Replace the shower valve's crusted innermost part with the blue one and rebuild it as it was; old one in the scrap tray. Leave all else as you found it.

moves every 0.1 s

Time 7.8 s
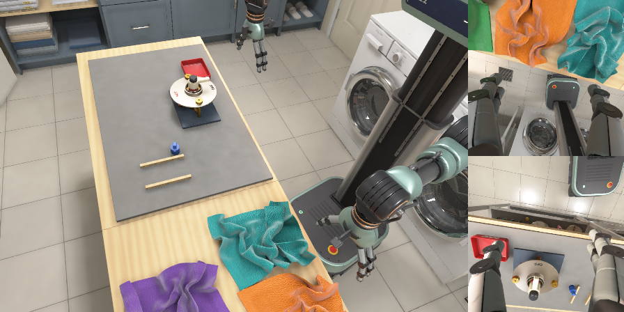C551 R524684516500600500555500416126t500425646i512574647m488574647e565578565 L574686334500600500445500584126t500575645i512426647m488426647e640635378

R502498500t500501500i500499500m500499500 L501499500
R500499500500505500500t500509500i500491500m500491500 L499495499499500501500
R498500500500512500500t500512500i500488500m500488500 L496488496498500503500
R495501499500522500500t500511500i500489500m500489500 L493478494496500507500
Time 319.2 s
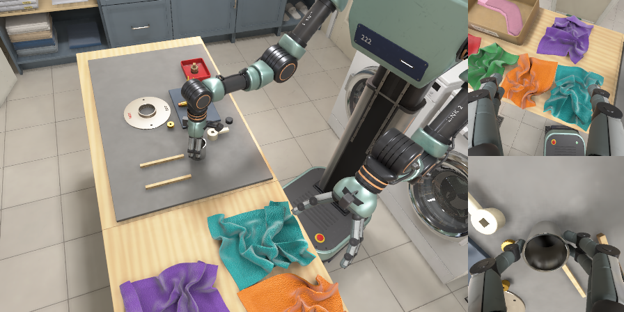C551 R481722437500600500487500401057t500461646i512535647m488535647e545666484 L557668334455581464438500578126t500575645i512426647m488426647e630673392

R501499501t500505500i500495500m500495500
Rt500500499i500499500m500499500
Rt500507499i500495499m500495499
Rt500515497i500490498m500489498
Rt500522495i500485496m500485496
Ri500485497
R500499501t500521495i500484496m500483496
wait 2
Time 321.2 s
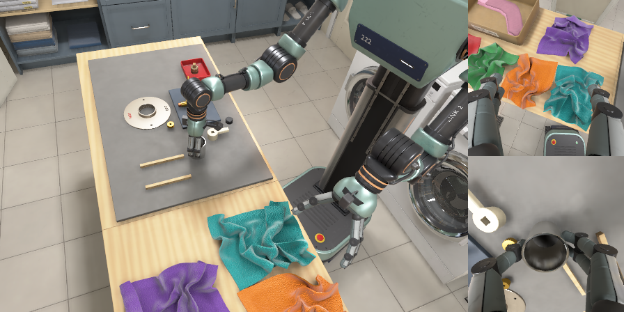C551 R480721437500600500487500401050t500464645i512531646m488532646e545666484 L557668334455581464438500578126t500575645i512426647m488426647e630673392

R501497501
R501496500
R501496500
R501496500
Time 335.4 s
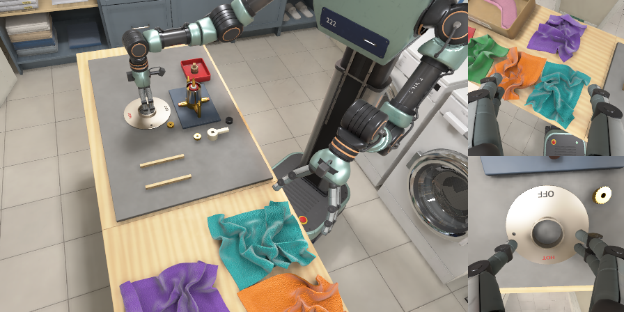C551 R430717486500600500536500407089t500446645i512553646m488552647e501655521 L548668351458581460431500572126t500575645i512426647m488426647e616673416

Rt500502500i500499500m500499500
R501502500t500507500i500495500m500495500
R501505499
R501508498i500495500m500495500
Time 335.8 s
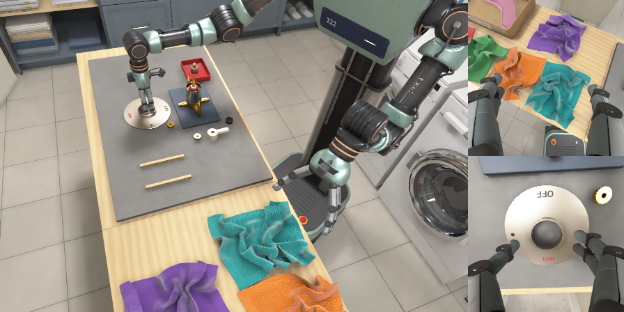C551 R430718485500600500536500407083t500450645i512550646m488550647e501655520 L548668351458581460431500572126t500575645i512426647m488426647e616673416

R502510498t500501500i500497500m500497500
R502512499t500498500i500499500m500499500
R502512500t500502500i500495500m500496500
R501510500t500501500i500499500m500499500
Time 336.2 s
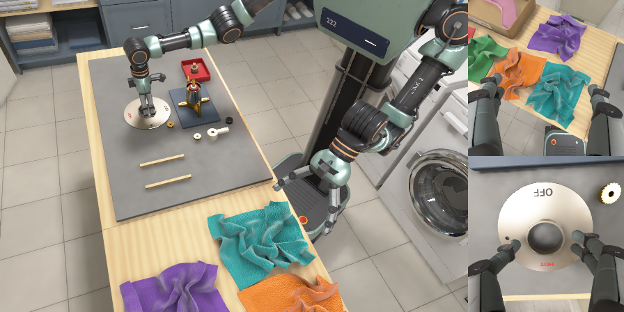C551 R430723485500600500536500407078t500452645i512547646m488547647e501655519 L548668351458581460431500572126t500575645i512426647m488426647e616673416

R501507500t500506500i500494500m500494500
R501503500t500500501i500501500m500501500
Rt500499500
hold
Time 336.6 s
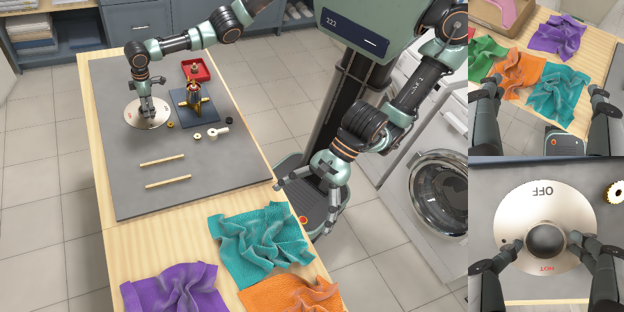C551 R430726485501600500536500407073t500454646i512545646m488545647e501655518 L548668351458581460431500572126t500575645i512426647m488426647e616673416

hold
R502500501t500504500i500495500m500496500
R502502501m500495500
Rt500505500i500495500
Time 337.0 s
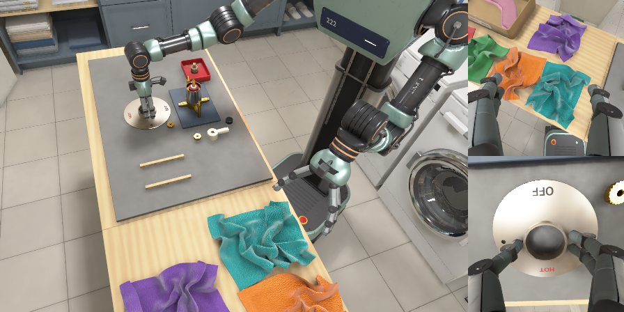C551 R430726485500600500536500407069t500456645i512542646m488542647e501655518 L548668351458581460431500572126t500575645i512426647m488426647e616673416

R501501500t500505500i500495500m500495500
Rt500505500i500495500m500495500
Rt500499500i500495500m500495500
Rt500499500i500495500m500495500
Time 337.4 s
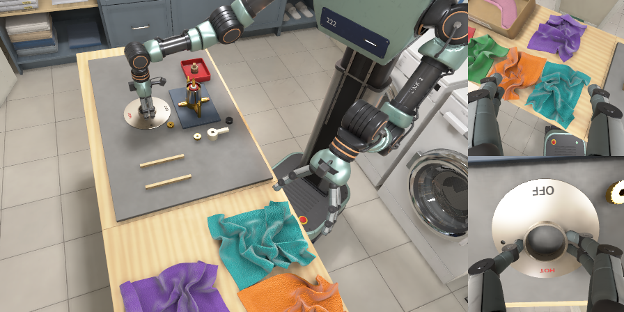C551 R429727485500600500536500407063t500458646i512538647m488539647e501654517 L548668351458581460431500572126t500575645i512426647m488426647e616673416

Rt500505500i500497500m500497500
Rt500518498i500490499m500490499
Rt500528494i500483497m500483497
Rt500530492i500479495m500480495
Rt500530492i500477495m500477495
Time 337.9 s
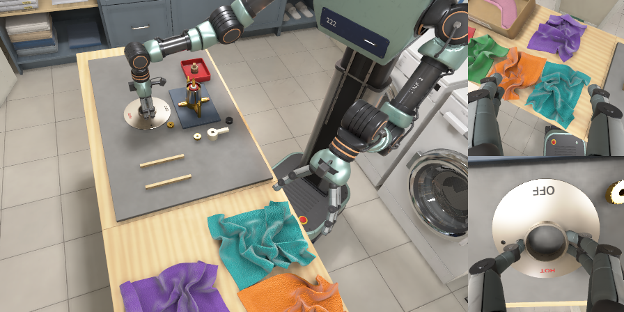C551 R429727485500600500536500407059t500461645i512537647m488537647e501655517 L548668351458581460431500572126t500575645i512426647m488426647e616673416

R502496500 L502497500
R502490500e500491499 L502491500e499491499
R501481501e499482499 L501482500e499483500
R501473501e499477499 L501475501e498477499
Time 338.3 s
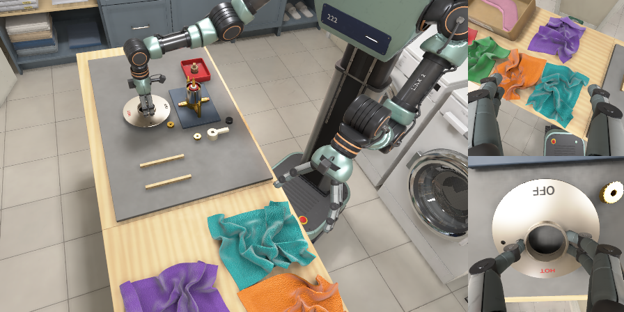C551 R429722485500600500536500407059t500461645i512537647m488537647e501652518 L548663351458581460431500572126t500575645i512426647m488426647e616670415

R502470501e499477500 L502472501e497476498
R502473500e500478499 L502475500e498477498
R501476500e499477498 L501477500e499478499
R502478500e499478498 L501480500e500479500
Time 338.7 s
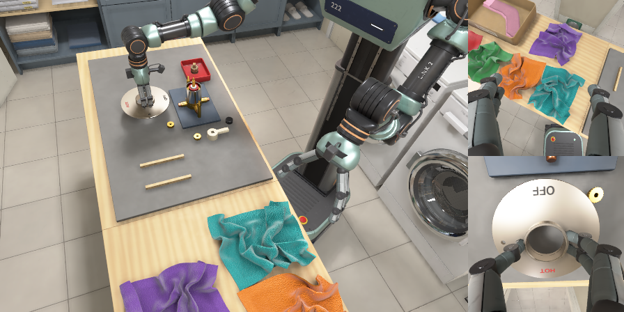C551 R429713485500600500536500407059t500461645i512537647m488537647e501643518 L548654351458582460431500572126t500575645i512426647m488426647e615660415

R502478500e500478498 L502480500e500479500
R502482500e499477496 L502484500e502480501
R502490500e499483495 L502491500e502487502
hold
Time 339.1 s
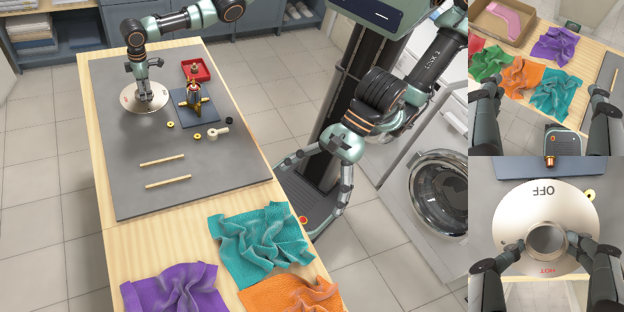C551 R430707485500600500536500407059t500461645i512537647m488537647e501635518 L548648351458581460431500572126t500575645i512426647m488426647e616653416

hold
hold
hold
R507488503
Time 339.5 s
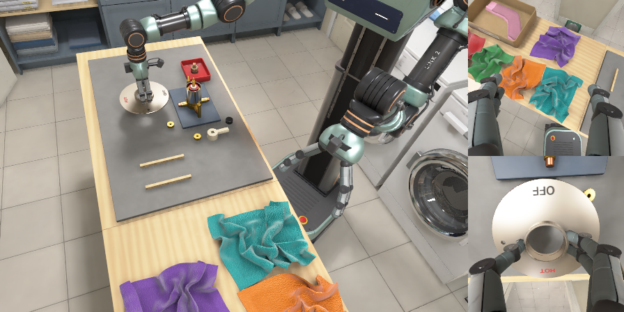C551 R429707484500600500536500407059t500461645i512537647m488537647e501635517 L548648351458582460431500572126t500575645i512426647m488426647e616653416

R513479505
R521472508
R528468509
R536467511
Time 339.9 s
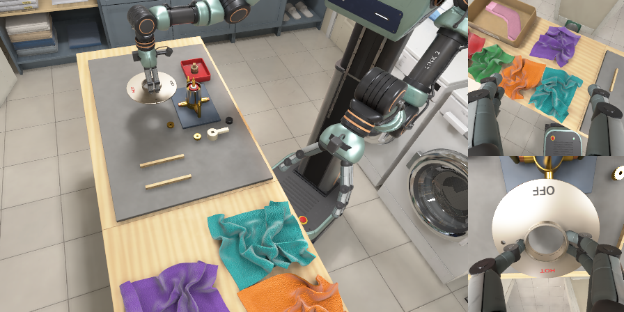C551 R437697487500600500536500407059t500461645i512537647m488537647e506641528 L548648351458582460431500572126t500575645i512426647m488426647e616653416

R539469512
R542475513
R544480514500500500500
R543488514
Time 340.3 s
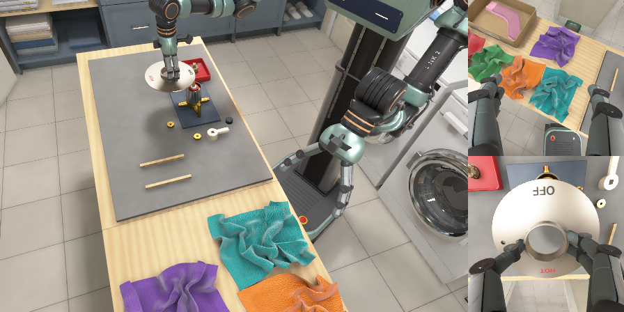C551 R456686493499600500536501407059t500461645i512537647m488537647e512645543 L548648351458582460431500572126t500575645i512426647m488426647e616653416

R541492514
R536498512
R532502510
R523508507
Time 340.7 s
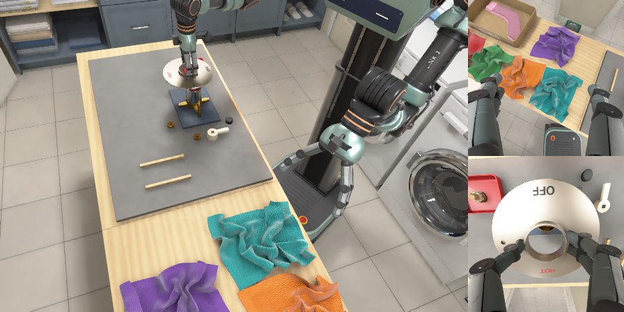C551 R470686497499600500536500407059t500461645i512537647m488537647e518645557 L548648351458581460431500572126t500575645i512426647m488426647e616653416

R517512505
R509517503
R504520501
R502520500
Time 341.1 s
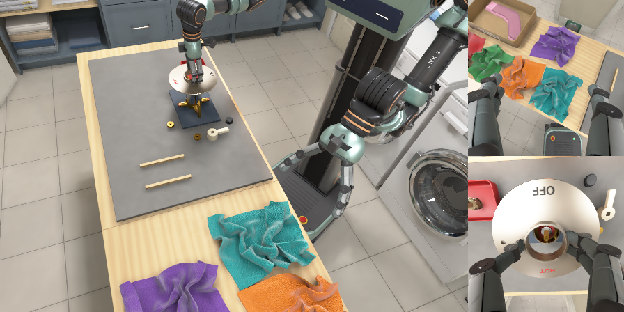C551 R473693498500600500536500407059t500461645i512537647m488537647e523647559 L548648351458582460431500572126t500575645i512426647m488426647e616653416

R501518500
R501510500
hold
hold
hold
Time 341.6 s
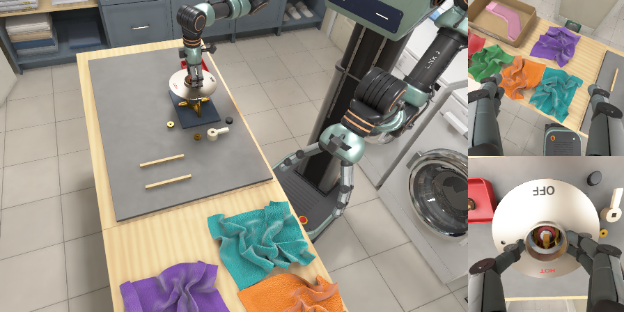C551 R473699498500600500536500407059t500461645i512537647m488537647e525649557 L548648351458581460431500572126t500575645i512426647m488426647e616653416

hold
R501500500
R502501500499500500500
R502501500499500499500
R502501500
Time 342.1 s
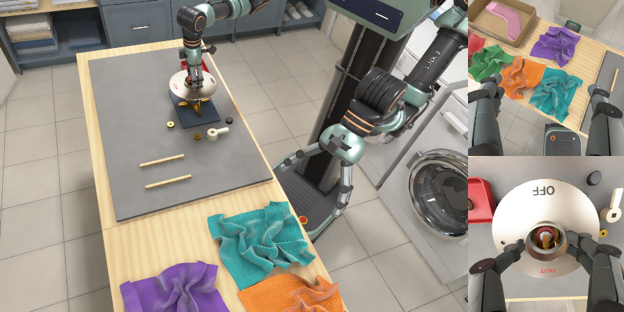C551 R473700498500600499536499407059t500461645i512537647m488537647e525649558 L548648351458582460431500572126t500575645i512426647m488426647e616653416

R502502500
R502503500
R501504500
R501504500
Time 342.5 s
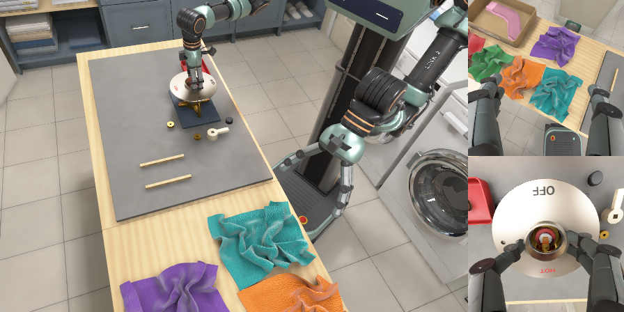C551 R473702498501600499536499407059t500461645i512537647m488537647e526649557 L548648351458582460431500572126t500575645i512426647m488426647e616653416

R501503500
R502503501
R502503501
R502504501
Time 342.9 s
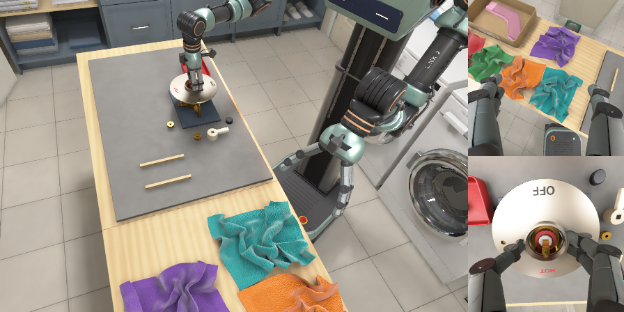C551 R473704498501600499536499407059t500461645i512537647m488537647e527650556 L548648351458582460431500572126t500575645i512426647m488426647e616653416

R501504500
R501504500
R501504500
R501504500
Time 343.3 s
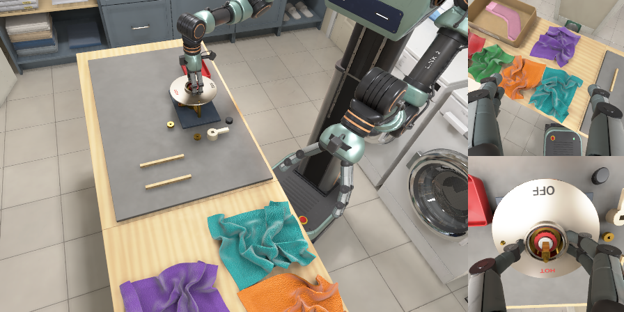C551 R473706498501600499536499407059t500461645i512537647m488537647e528651556 L548648351458582460431500572126t500575645i512426647m488426647e616653416

R502505500
R502503500
R502502501
R501500501
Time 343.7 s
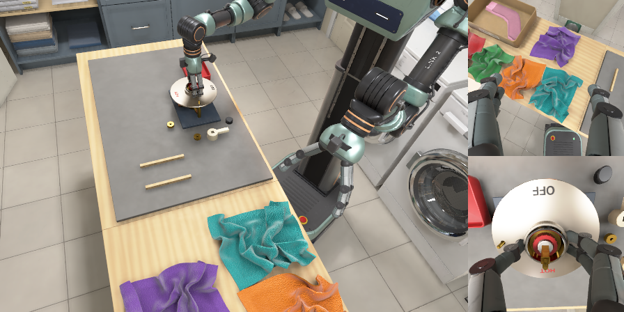C551 R473708497501600499536499407059t500461645i512537647m488537647e529651555 L548648351458581460431500572126t500575645i512426647m488426647e616653416

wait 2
R501501501t500522496i500482497m500482497
Rt500508499i500494499m500494499
Rt500499500i500501500m500501500
R501500501t500498500i500502500m500502500
Rt500497500i500503500m500503500
R501499501t500496500i500504500m500504500
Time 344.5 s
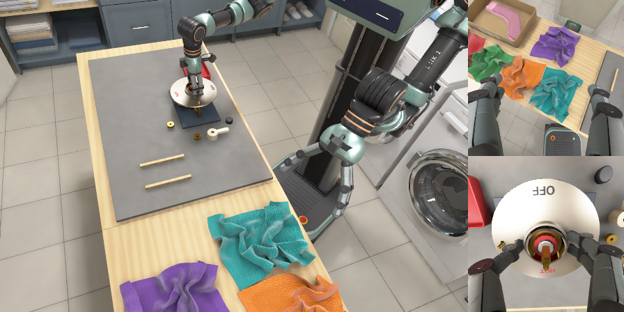C551 R473708498501600499536499407064t500458645i512539647m488539646e529651555 L548648351458582460431500572126t500575645i512426647m488426647e616653416

R501498500t500493500i500508500m500508500
R501496500t500495500m500508500
R501491500i500504500m500505500
R501486501m500501500
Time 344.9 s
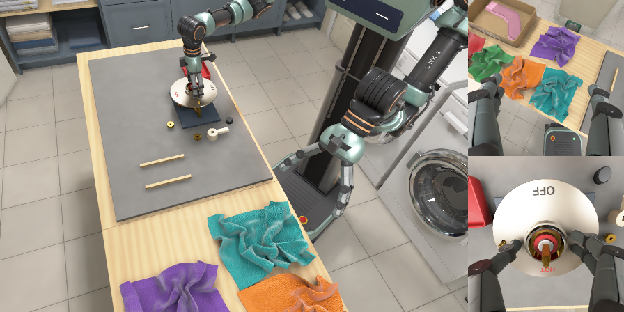C551 R473708498501600499536499407076t500453645i512546647m488546647e528651555 L548648351458582460431500572126t500575645i512426647m488426647e616653416

R502483500
R501483499
R498484495
R494488490
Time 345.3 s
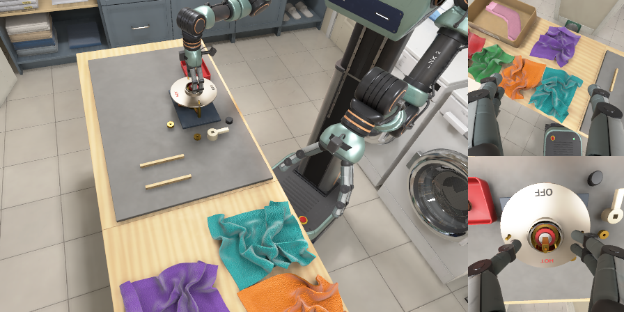C551 R473701497501600499536499407077t500452645i512546647m488547647e526649556 L548648351458581460431500572126t500575645i512426647m488426647e616653416

R490492482
R486495477
R483499472
R481502468500500501500
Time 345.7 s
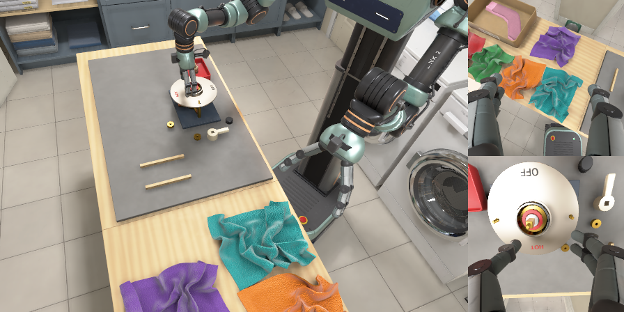C551 R467699488501600499536499407077t500452645i512546647m488547647e523652543 L548648351458582460431500572126t500575645i512426647m488426647e616653416

R481505467
R480507467
R482511469
R485515474500501501500
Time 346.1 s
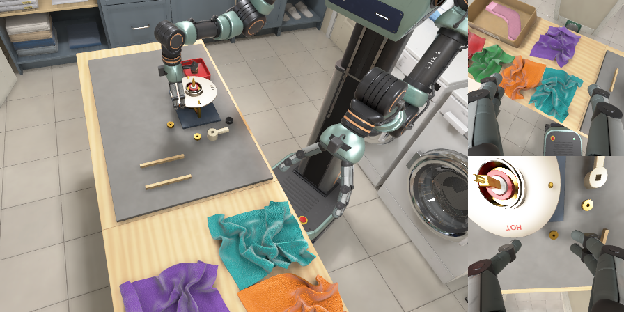C551 R459702476501600499536499407077t500452645i512546647m488547647e519651525 L548648351458581460431500572126t500575645i512426647m488426647e616653416

R488520480
R492524487500500501500
R496526494
R499526498
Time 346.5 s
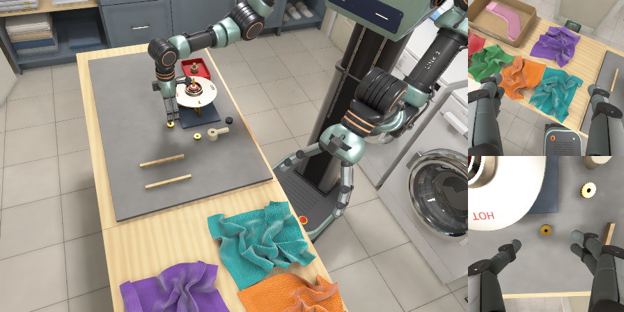C551 R454712468501600500536500407077t500452645i512546647m488547647e518649516 L548648351458581460431500572126t500575645i512426647m488426647e616653416

R501522501
R501517500
R501510500
hold
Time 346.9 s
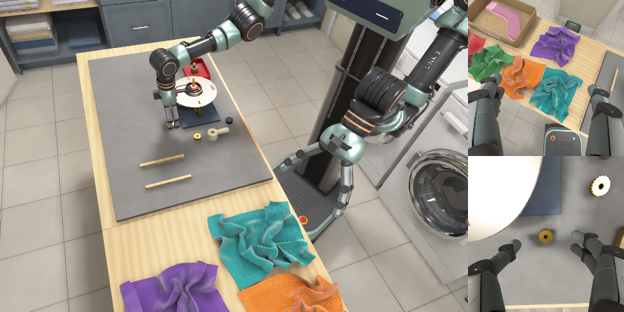C551 R454720468500600500536500407077t500452645i512546647m488546647e518649514 L548648351458581460431500572126t500575645i512426647m488426647e616653416

hold
hold
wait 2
R501499502
hold
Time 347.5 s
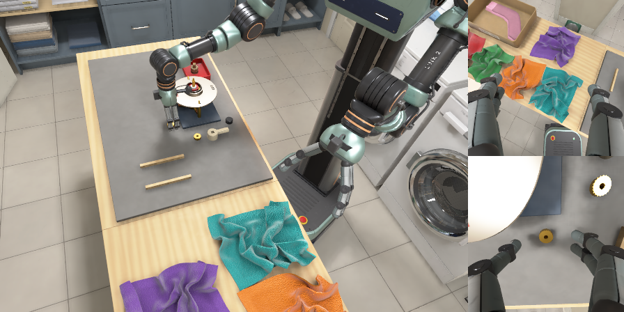C551 R454720469500600500536500407077t500452645i512546647m488546647e518649514 L548648351458581460431500572126t500575645i512426647m488426647e616653416

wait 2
R501499500t500505500i500495500m500495500
R501500500
R501501500i500495500m500495500
R501502500t500505500i500495500m500495500
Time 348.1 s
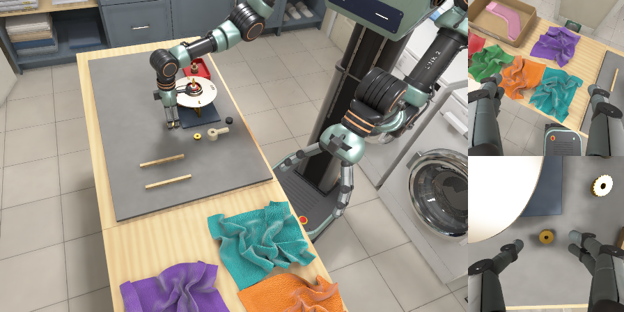C551 R454721468500600500536500407068t500457645i512542647m488542647e518649514 L548648351458581460431500572126t500575645i512426647m488426647e616653416

R500502500t500505500i500495500m500495500
R500502500t500505500i500495500m500495500
R501503501t500505500i500495500m500495500
R502504501t500505500i500495500m500495500
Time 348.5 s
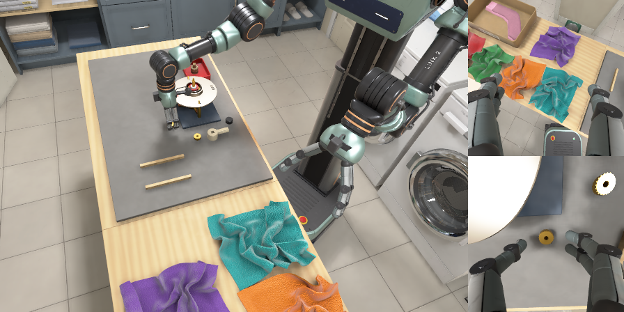C551 R453722468500600500536500407058t500462645i512537647m488537647e518648514 L548648351458581460431500572126t500575645i512426647m488426647e616653416

R502505501t500505500i500495500m500495500
R501504500t500505500i500495500m500495500
R501504500t500505500i500495500m500495500
R501504501t500505500i500495500m500495500
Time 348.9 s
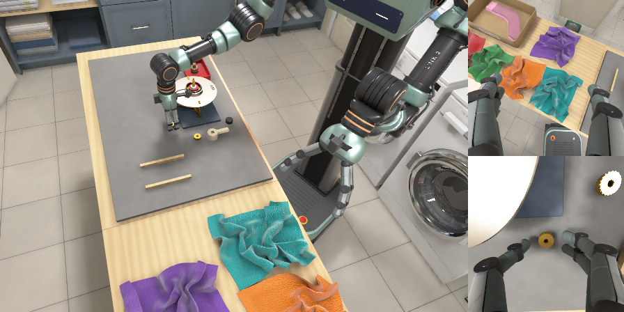C551 R454725468500600500536500407047t500468645i512531647m488532647e518648513 L548648351458581460431500572126t500575645i512426647m488426647e616653416

R501503501t500505500i500495500m500495500
R501503501t500505500i500495500m500495500
R501502500t500505500i500495500m500495500
R501502500t500505500i500495500m500495500
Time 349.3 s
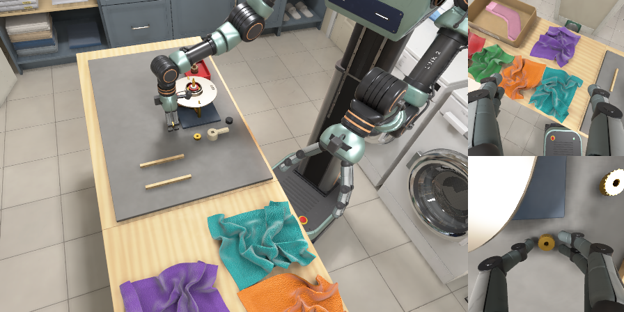C551 R454727468500600500536500407035t500474645i512526647m488526647e517648512 L548648351458581460431500572126t500575645i512426647m488426647e616653416

Rt500505500i500495500m500495500
R501500501t500505500i500495500m500495500
Rt500505500i500495500m500495500
Rt500505500i500495500m500495500
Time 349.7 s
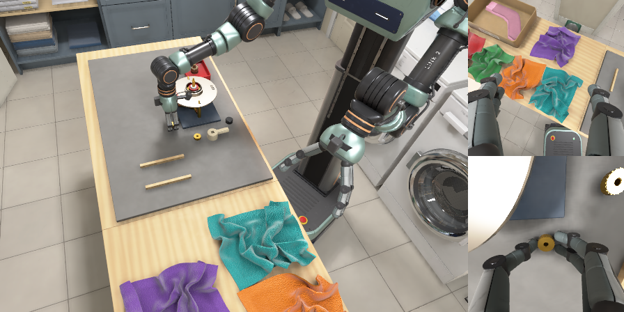C551 R454727468500600500536500407025t500479645i512521647m488521647e517648512 L548648351458581460431500572126t500575645i512426647m488426647e616653416

Rt500505500i500495500m500495500
Rt500499500i500495500m500495500
Ri500498500m500499500
Rt500508497i500495498m500494498
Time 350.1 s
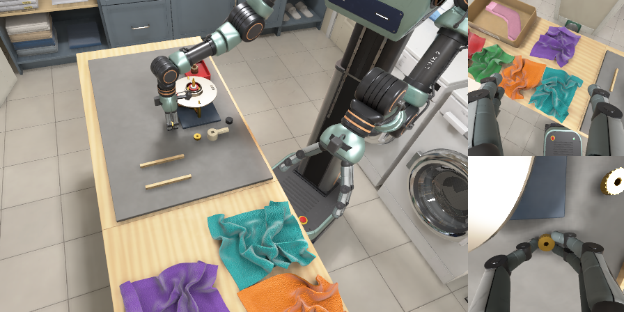C551 R454727468500600500536500407019t500480646i512516647m488517647e517648512 L548648351458581460431500572126t500575645i512426647m488426647e616653416

R501498501t500518493i500490496m500490496
R501492501t500523490i500484493m500484493
R501485501t500520491
R501478500i500483493m500483493
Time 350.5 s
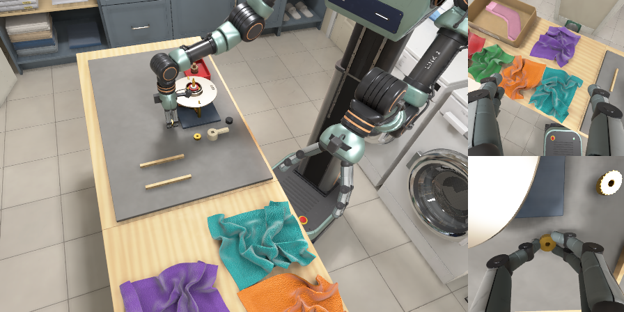C551 R453725468500600500536500407014t500484645i512515646m488515646e518648513 L548648351458582460431500572126t500575645i512426647m488426647e616653416

R501474500
R501469500
R502468502500499500500
R503468506500491500500
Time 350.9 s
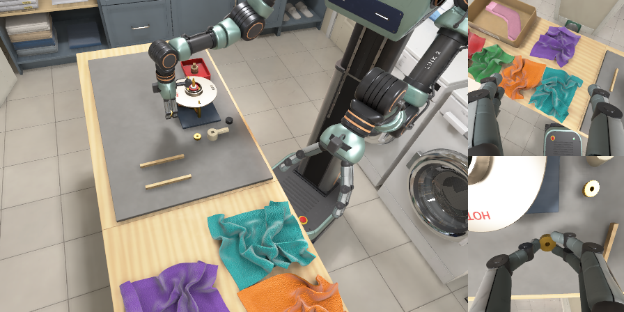C551 R454712469500600500537500407014t500484645i512515646m488515646e518649516 L548648351458582460431500572126t500575645i512426647m488426647e616653416

R504468513501482500500
R506469522501471500500
R508473529500463500500
R510477535500460499500
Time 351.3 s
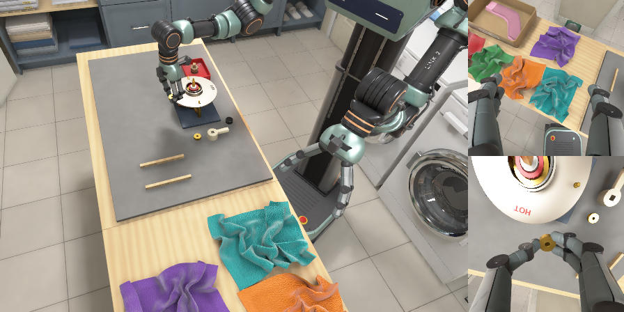C551 R456700478499600500573500432014t500484645i512515646m488515646e518651526 L548648351458582460431500572126t500575645i512426647m488426647e616653416

R511479540500459499500
R512483544500458500500
R513487546500457500500
R513493546500457500500
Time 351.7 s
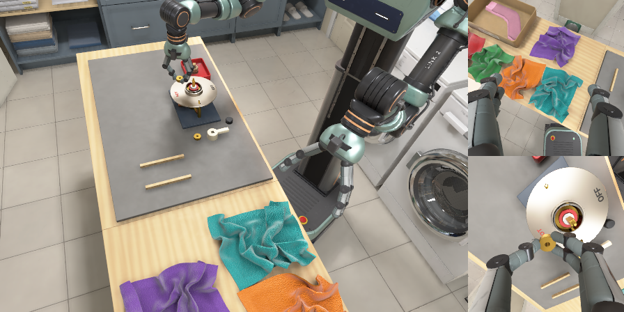C551 R461694496499600500599501486014t500484645i512515646m488515646e518648549 L548648351458582460431500572126t500575645i512426647m488426647e616653416

R512499543500458500500
R511508537501459499500
R509514531501460499500
R507517524500467500500
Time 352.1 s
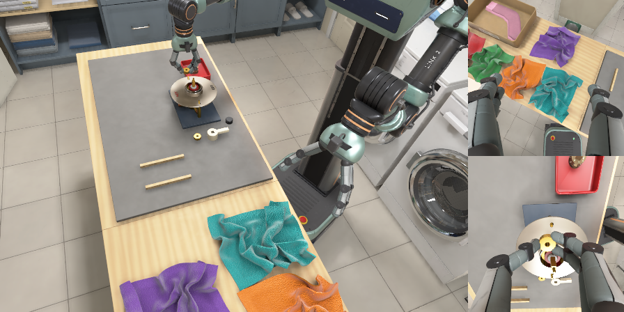C551 R465698511500600500590500543014t500484645i512515646m488515646e518638568 L548648351458581460431500572126t500575645i512426647m488426647e616653415

R506515517500476500500
R504509509500486500500
R502502503
hold
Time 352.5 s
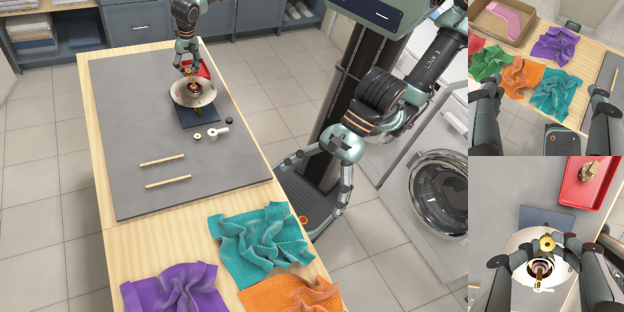C551 R466702514500600500582500557014t500484645i512515646m488515646e520636573 L548648351458581460431500572126t500575645i512426647m488426647e616653415

hold
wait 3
R502499499
hold
hold
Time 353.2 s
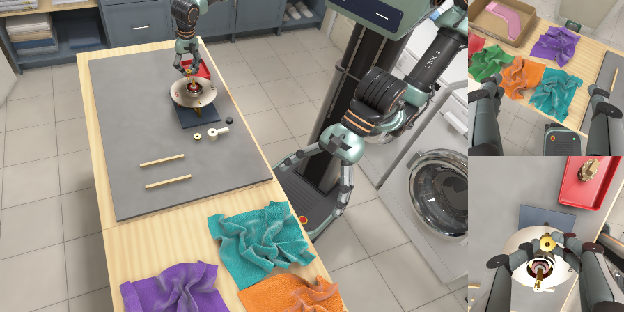C551 R466702514500600500582500557014t500484645i512515646m488515646e520636573 L548648351458582460431500572126t500575645i512426647m488426647e616653416

R501498500
hold
R501499500
R501502501
R501504501
R501506501
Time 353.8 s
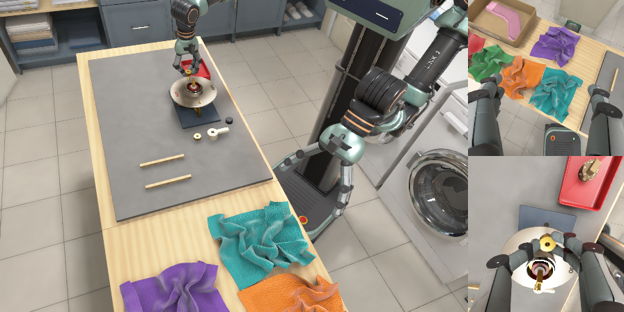C551 R466703514500600500582500557014t500484645i512515646m488515646e520637572 L548648351458581460431500572126t500575645i512426647m488426647e616653416

R501506500
R501505500
R501504500
R501505500
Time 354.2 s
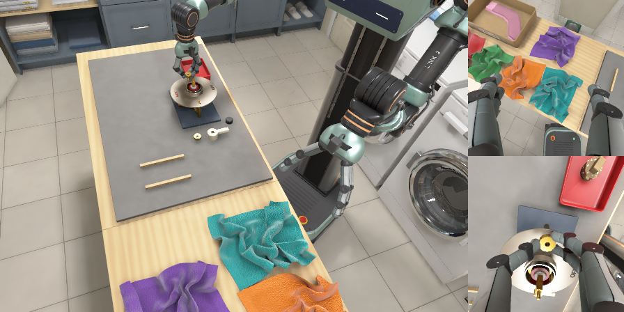C551 R466705514500600500582500557014t500484645i512515646m488515646e521639571 L548648351458582460431500572126t500575645i512426647m488426647e616653416

R501504500500503501500
R502501501500508501500
R502500501500517500500
R501500501500526500500
